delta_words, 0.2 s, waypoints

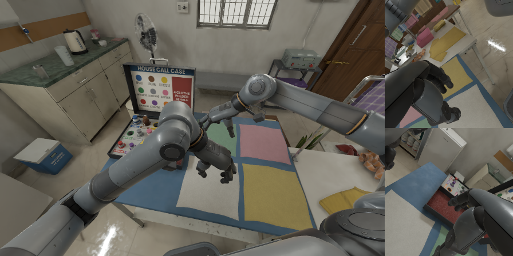R 94 409 370, 1 100 -1, -99 1 16, 96, tips 17 -13 122, 29 106 123, 6 107 125, -13 40 67. L 64 407 196, 0 100 -1, -99 0 17, 41, tips 17 -18 124, 26 -76 124, 6 -76 124, -13 -40 66. Base. Head -11 46. Camera 641, 0 72 70, 100 0 0

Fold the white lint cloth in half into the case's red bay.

R down 13t500500500r500500500 L down 13 close 1t500501500i500500500r500500500 B500500500
